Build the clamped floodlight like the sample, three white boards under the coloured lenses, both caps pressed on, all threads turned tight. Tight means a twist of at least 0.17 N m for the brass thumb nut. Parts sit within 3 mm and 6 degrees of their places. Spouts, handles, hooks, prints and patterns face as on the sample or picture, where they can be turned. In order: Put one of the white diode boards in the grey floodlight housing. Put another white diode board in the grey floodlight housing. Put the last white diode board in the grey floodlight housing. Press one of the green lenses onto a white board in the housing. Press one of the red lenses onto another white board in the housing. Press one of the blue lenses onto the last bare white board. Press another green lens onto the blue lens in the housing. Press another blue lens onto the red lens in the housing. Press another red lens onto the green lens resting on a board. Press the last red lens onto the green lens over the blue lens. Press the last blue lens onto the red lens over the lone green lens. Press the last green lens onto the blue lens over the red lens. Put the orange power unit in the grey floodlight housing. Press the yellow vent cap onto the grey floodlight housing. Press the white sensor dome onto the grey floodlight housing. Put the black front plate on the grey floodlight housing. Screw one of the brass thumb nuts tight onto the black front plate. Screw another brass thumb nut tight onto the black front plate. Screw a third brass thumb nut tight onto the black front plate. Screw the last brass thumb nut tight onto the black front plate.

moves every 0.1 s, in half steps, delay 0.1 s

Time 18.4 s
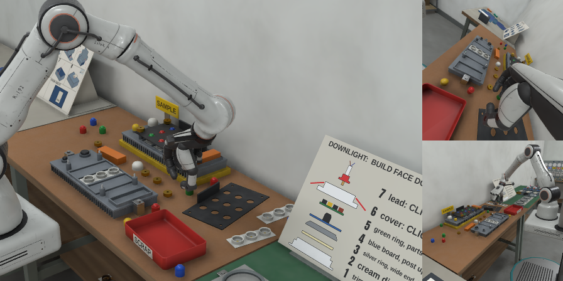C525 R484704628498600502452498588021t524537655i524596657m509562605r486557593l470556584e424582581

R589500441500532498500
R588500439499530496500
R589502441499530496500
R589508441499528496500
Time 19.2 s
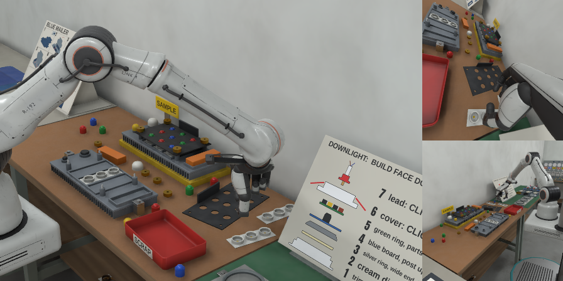C525 R524708602498600502496498600021t524537655i524596657m509562605r486557593l470556584e441596568

R523540484497510497500
R505528497499506496500
R499512502
hold
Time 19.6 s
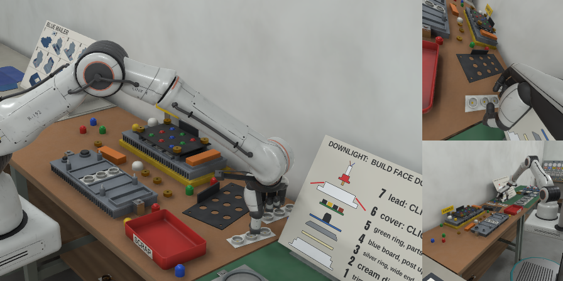C525 R531716598499600502505498600021t524537655i524596657m509562605r486557593l470556584e445602566

R496498501
hold
hold
R498498500
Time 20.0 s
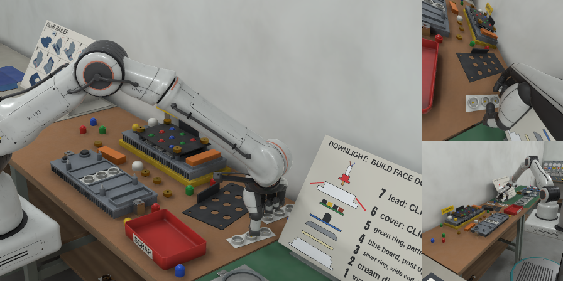C525 R531717598500600501505499600021t524537655i524596657m509562605r486557593l470556584e445602567

hold
R497498503
hold
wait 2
R498510499
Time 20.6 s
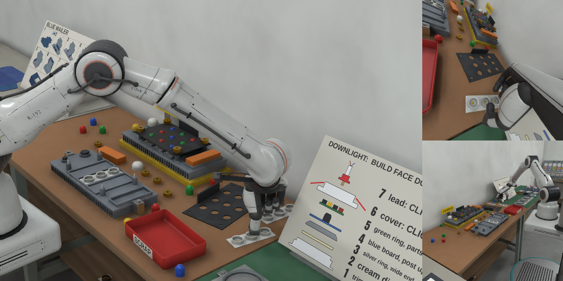C525 R531717598500600501505499600021t524537655i524596657m509562605r486557593l470556584e445602567

R498522499
R498530499
R500528498
R498526499
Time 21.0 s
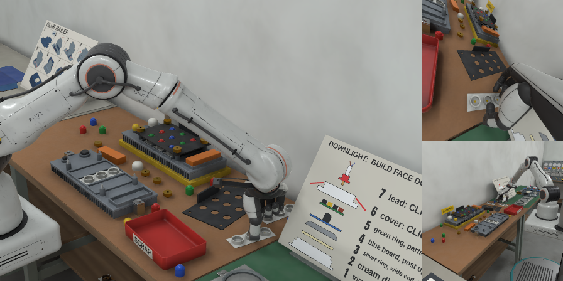C525 R531721598500600501505499600021t524537655i524596657m509562605r486557593l470556584e447604567

R498520500500500498500t500503500i500497500
R498510500t500505500i500495500
R496504501
Rt500499500i501495500
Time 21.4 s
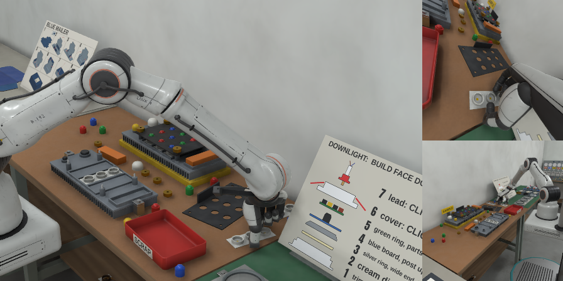C525 R531726598501600501505499600018t524539655i524595656m509562605r486557593l470556584e448606567

Ri501495500
hold
Ri500496500
R498502499t501503499i500499499
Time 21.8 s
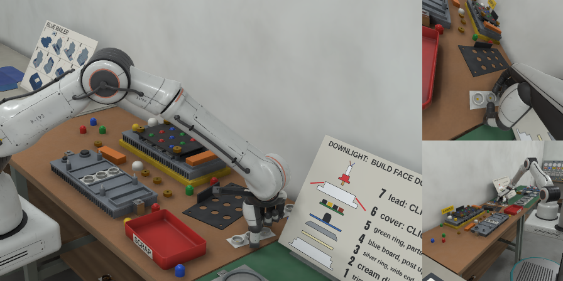C525 R531726598501600501505499600015t524538655i525588656m509562605r486557593l470556584e448606567

Rt501510497i501493497m500500497r500501497l501500498
Rt501516495i502488495m500499495r500500496l501501496
R496502499t501516495i502486494r500500496
Rt502516495i503485494m500500495r500500496l501501496
Rm500500495r500500496l501501497
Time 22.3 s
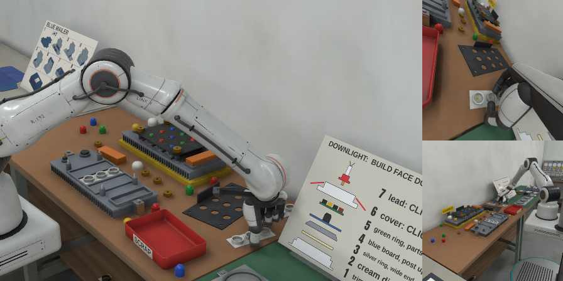C525 R531726598501600501505499600011t524542654i525587655m509561601r486557590l470557581e448606567

R496500501r500501496l500501497
R496492501m500500496r500501496l500500497
R494478501m500500496r499501496l500501497
R489452507t501514495i501487494m500500496r499501496l500501497
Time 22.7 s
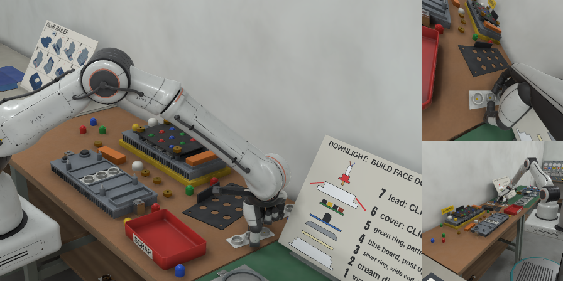C525 R531726598501600501505499600011t524542654i526587656m509561596r486558585l470558577e448606567

R479432513502498500500t501510496i500492496m500500496r499501496l500501497
R456428529t501508497i500494497m500501497r500501497l500501497
R433438545500496500500i501494497m500502498r500502498
R419450557t501509496i501492497
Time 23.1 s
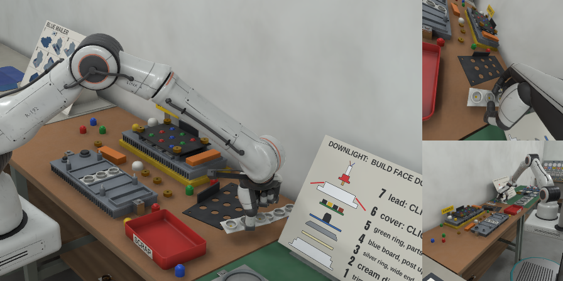C525 R526714601501600502504498600010t524542655i525586656m509561591r486558580l469559573e441597568

R413464558499496502500t502511495i502491496m500502499r499502499
R410476561500496502500t501513495i502489495
R408484562500496502500t501514494i502487494
R408490562500496502500t501516493i502486493r500501500
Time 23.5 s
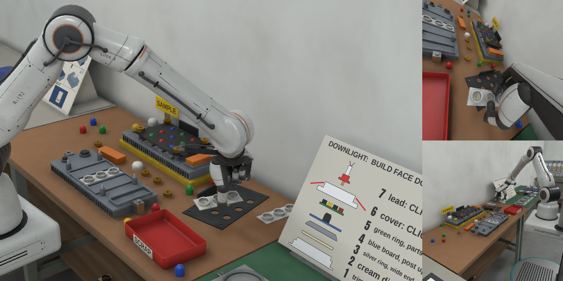C525 R508706614502600501501499600012t525542655i525586656m509564589r485560579l469559572e427584573

R408494562500496502500i503486493
R408496562500496502500t502518493i503483493
R408496563502494501500
R408498562502494501500
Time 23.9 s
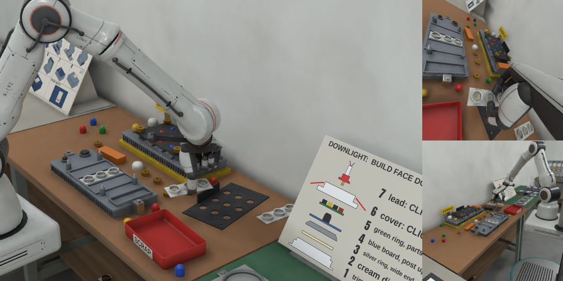C525 R487705628501600501499499600011t524542655i525586656m509564589r486561579l469560572e414576578

R410498561
R408498562500496502500
R410498561
R410498561502496501500
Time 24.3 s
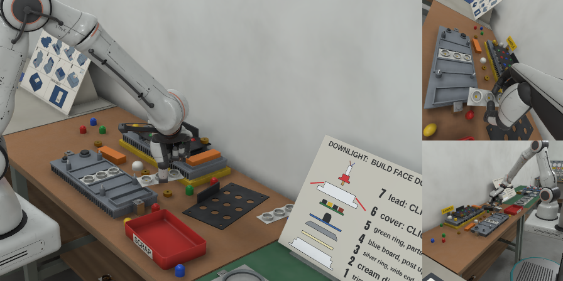C525 R467705642501600501495499600011t524542655i525586657m509564589r486561579l469560572e403571581

R410496561502494501500
R408498562
R410498561502496501500
R408500562502496501500
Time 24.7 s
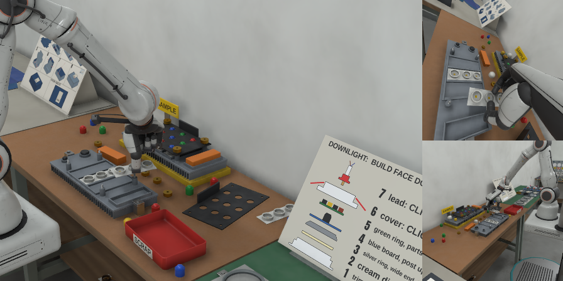C525 R448705655501600501492500600011t524542655i525586657m509564589r486561579l469560572e393569582

R412500561502496501500
R408506562502496501500
R414512560
R426520551502498501500
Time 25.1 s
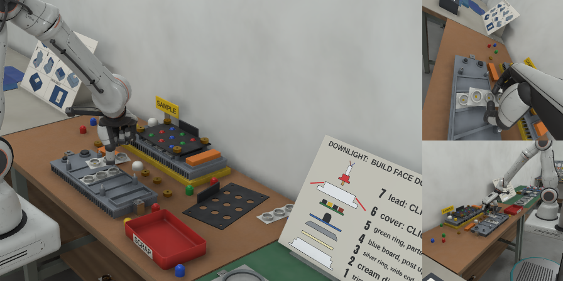C525 R428706669501600500489500599011t524542655i525586657m509564589r486561579l469560572e387568584

R442526539
R466528523504498501500
R488524509
R500512500
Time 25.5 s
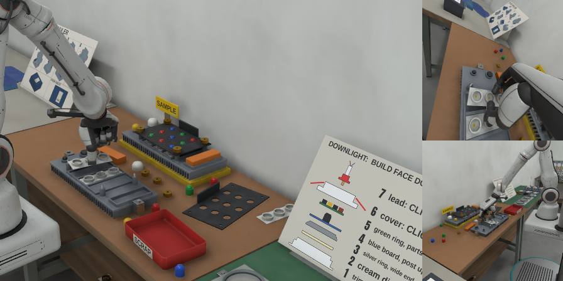C525 R415711677501600501488500599011t524542655i525586657m509564589r486561579l469560572e387569589

R501502498t501513494i503487493
Rt500509496i502491495m500500499r500501499
Rt500508496i502492495
hold
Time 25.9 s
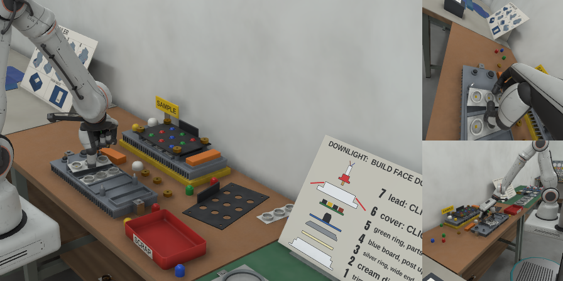C525 R414713678501600502488498599011t524542655i525586657m509564589r486561579l469560572e388569591

Ri501492496
hold
hold
hold
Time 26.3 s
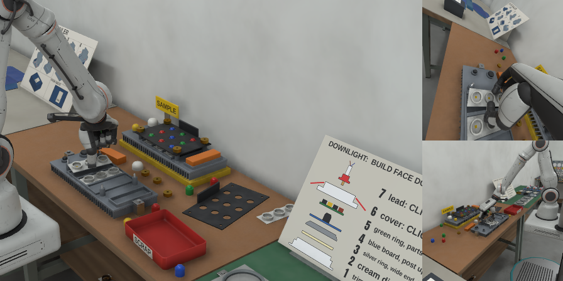C525 R414713678501600502488498599012t524542655i525586656m509564588r486562579l469559572e388569591

R501500498500498500500
R503500497500494500500
R503500497500490500500
R501502498500490500500
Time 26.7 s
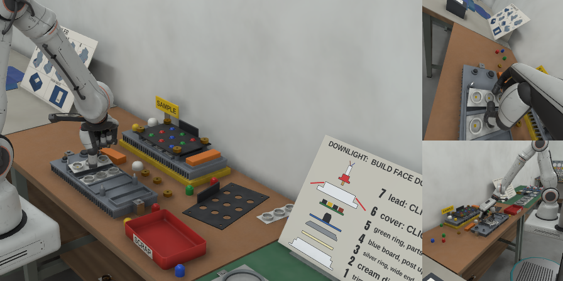C525 R415713678501600502485498599012t524542655i525586656m509564588r486562579l469559572e388570591

R501502498500490500500t501510496m500500501r499500500
R501500498500490502500t501509497
R503502497
R501506498500498500500t501511496i502491496
